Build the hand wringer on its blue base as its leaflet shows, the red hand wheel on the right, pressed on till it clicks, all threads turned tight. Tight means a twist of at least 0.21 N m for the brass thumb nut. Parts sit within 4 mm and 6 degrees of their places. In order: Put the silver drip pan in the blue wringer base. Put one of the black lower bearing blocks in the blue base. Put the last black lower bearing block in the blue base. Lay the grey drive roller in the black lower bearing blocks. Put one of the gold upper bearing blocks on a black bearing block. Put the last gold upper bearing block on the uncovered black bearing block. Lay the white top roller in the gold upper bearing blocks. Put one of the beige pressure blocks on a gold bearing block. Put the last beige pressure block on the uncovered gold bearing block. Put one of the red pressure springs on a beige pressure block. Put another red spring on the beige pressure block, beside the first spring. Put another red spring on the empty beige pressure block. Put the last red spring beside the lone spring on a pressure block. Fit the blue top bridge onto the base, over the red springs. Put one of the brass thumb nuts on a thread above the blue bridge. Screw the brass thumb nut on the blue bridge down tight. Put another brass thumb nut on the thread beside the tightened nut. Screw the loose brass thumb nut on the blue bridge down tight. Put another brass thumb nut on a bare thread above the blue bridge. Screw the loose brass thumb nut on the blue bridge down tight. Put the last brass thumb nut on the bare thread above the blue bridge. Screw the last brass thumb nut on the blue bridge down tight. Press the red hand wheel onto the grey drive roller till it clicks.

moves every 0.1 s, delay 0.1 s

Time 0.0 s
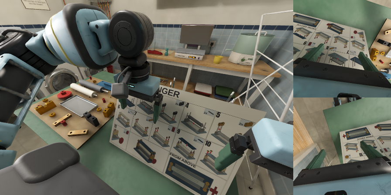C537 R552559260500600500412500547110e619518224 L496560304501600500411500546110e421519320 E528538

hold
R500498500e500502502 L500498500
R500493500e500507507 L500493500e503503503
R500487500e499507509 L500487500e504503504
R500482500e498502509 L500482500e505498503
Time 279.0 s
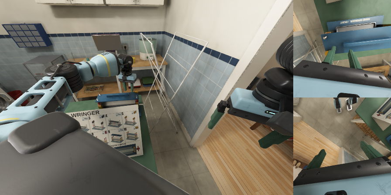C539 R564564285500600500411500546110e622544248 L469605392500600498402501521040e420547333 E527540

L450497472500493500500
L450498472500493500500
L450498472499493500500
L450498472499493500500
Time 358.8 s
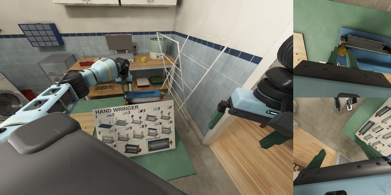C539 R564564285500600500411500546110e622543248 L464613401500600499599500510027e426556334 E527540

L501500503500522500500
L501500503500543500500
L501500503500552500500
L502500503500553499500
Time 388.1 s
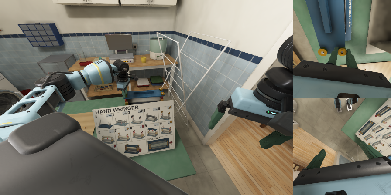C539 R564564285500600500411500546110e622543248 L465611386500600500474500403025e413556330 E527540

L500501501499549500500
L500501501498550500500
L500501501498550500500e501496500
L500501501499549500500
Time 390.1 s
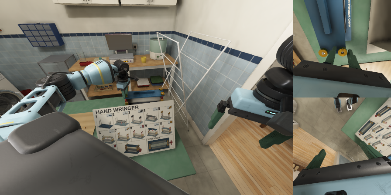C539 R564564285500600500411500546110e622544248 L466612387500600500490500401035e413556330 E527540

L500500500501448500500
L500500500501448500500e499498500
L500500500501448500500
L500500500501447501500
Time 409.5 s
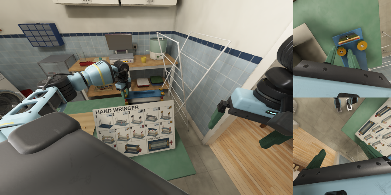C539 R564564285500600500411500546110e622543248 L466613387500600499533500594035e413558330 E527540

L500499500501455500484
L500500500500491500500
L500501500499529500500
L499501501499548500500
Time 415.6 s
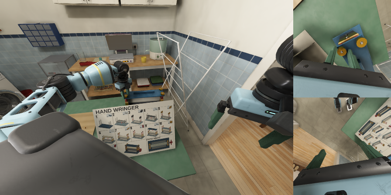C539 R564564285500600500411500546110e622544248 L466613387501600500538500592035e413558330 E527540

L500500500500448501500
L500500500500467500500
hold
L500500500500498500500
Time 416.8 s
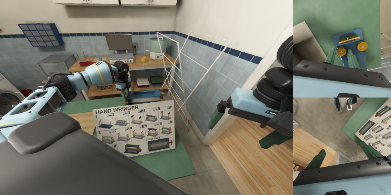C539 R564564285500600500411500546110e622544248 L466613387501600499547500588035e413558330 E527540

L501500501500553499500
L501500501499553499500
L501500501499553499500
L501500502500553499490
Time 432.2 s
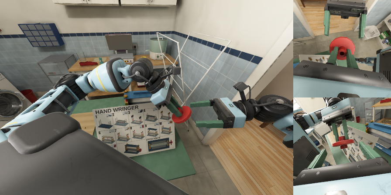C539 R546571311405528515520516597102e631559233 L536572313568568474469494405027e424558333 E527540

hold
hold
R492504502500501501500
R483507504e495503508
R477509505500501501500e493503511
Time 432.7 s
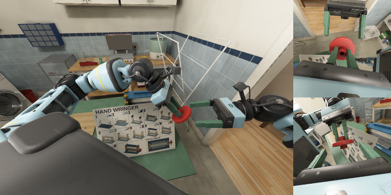C539 R545571311405527516521516596102e631560233 L536572313568568474469494405027e425558333 E527540

R477507505501501501500e493503511
R480507504
R485504503
R492502501
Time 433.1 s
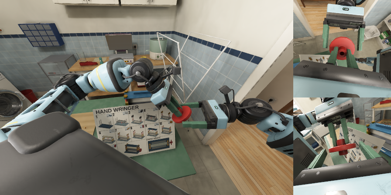C539 R536575313405526517522516596102e628561238 L536572313568568474469494405027e425558333 E527540

hold
R500500500
R500499500500500500468
hold
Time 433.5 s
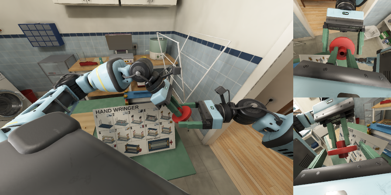C539 R534576314405526517522516596102e627562239 L536572313568568474469494405027e425558333 E527540

R500500500
hold
hold
hold
L500500501500499500515
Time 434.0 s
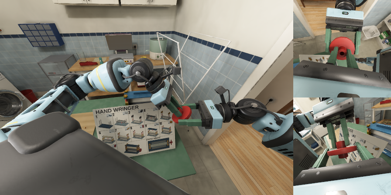C539 R534576314405526517522516596082e627562239 L536572313568568474469494405027e425558333 E527540

hold
L500500500500500500500
hold
L497498500
L493493502
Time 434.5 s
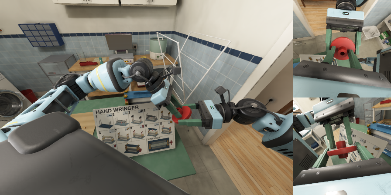C539 R534576314405526517522516596082e627562239 L536572313568568474470494405042e424558333 E527540

L488488505
L485485506
L486487505
L492491503
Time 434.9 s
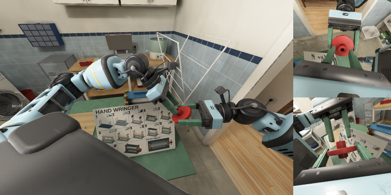C539 R534576314405526517522516596082e627562239 L531568315568568474470494405042e421557332 E527540

L496496502
hold
L500500500
hold
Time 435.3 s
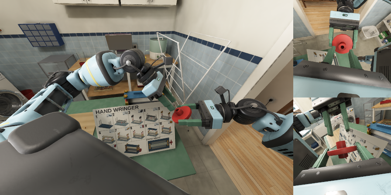C539 R534576314405526517522516596082e627562239 L529565316568568474470494405042e419556332 E527540

hold
R500491500
R500483500
R500481500
R500486500
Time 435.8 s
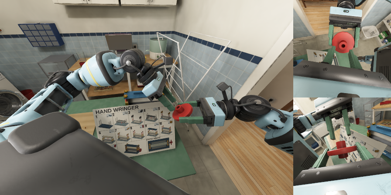C539 R534571314405526517522516596082e627560239 L529565316568568474470494405042e419556332 E527540

R500491500
hold
hold
hold
B500499503
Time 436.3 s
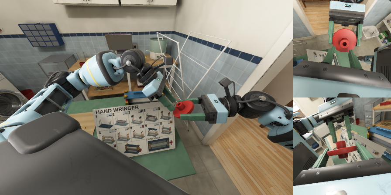C539 R534568314405526517522516596082e627558239 L529565316568568474470494405042e419556332 E527540

B501496510
B502491521
B504486533
B505481545
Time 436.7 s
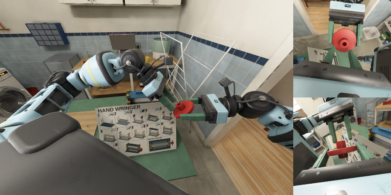C539 R534568314405526517522516596082e627558238 L529565316568568474469494405042e420556333 E527540

B506478554
B507475562
B508472569
B509470574
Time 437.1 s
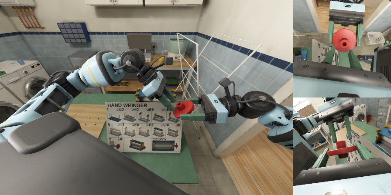C539 R534568314405526517522516596082e627558237 L529565316568568474470495405042e421556335 E527540

B509468577
B510467579
B510468579
B509469577
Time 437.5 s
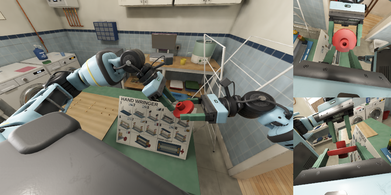C539 R534568314405526517522516596082e626558236 L529565316568568474470495405042e420556335 E527540

B509470574
B508472569
B507475562
B506478554
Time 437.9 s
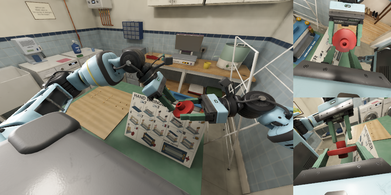C539 R534568314405526517522516596082e626558237 L529565316568568474470495405042e420556334 E527540

B505482544
B504486534
B502491523
B501496511
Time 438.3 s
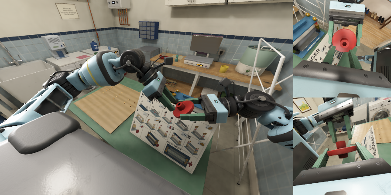C539 R534568314405526517522516596082e627558238 L529565316568568474470494405042e419556333 E527540

R499500500
hold
hold
hold
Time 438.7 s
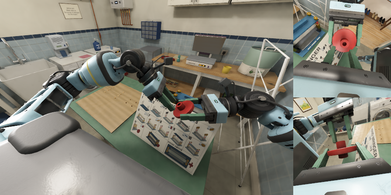C539 R534568314405526517522516596082e628558239 L529565316568568474470494405042e419556332 E527540

R511498497500500501500
R522497493
R534500486
R541504479500501498500
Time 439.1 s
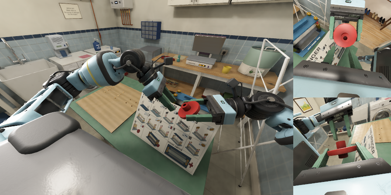C539 R540567312405525517522516596082e629558236 L529565316568568474470494405042e419556332 E527540

R543512474501502495500
R541517471503503493500e516495455
R539523469503505490500
R538525469503506488500
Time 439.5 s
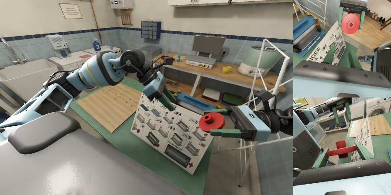C539 R558573301408532522527511596082e636558219 L529565316568568474470494405042e419556332 E527540

R538530472503506487500
R540532477503506486500
R542534488503507485500
R544535498502508485500
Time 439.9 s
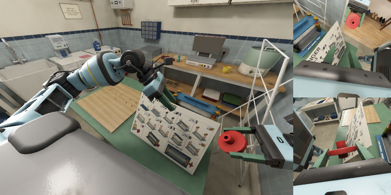C539 R577588290421550534539498592082e640556196 L529565316568568474470494405042e419556332 E527540

R544534509501507486500
R544533518501507487500
R542532526501507488500e500501514
R540530530501506489500
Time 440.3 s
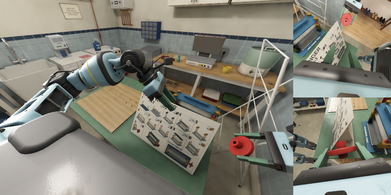C539 R594601295434562542546490588082e640557195 L529565316568568474470494405042e419556332 E527540

R538527533501506489500
R536526535501506490500
R534524538501505490500
R534524539500505491500
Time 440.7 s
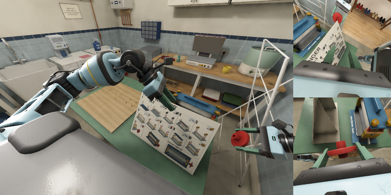C539 R610613309447570548551482584082e639559205 L529565316568568474470494405042e419556332 E527540

R533526539500506491500
R532527539500506491500e489507538
R529529539501506490500e486508540
R527530539501506490500
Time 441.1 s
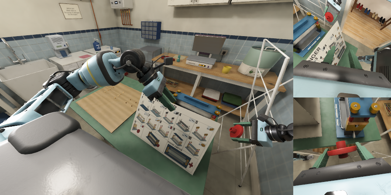C539 R624624325461576551555475580082e635563221 L529565316568568474470494405042e419555332 E527540

R520533535500507490500
R513534529500507491500
R505528521500505493500
R500519512500503496500
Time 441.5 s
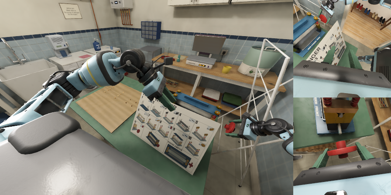C539 R632638338476581554558468575082e627569237 L529565316568568474470494405042e419556332 E527540

R498509506500502498500
hold
hold
hold
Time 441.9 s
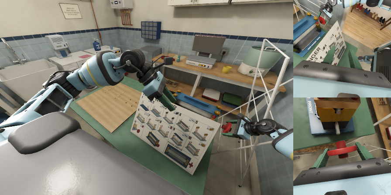C539 R631642341479582554559466574082e623571241 L529565316568568474470494405042e419556332 E527540

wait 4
R494501504501501500500
R489501507501502500500
R489501507
R492500506
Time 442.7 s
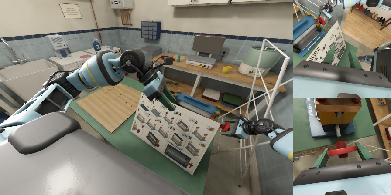C539 R628642342480581555560466572082e623571242 L529565316568568474470494405042e419556332 E527540

R494500504
R496500503
R496499503
R496500504
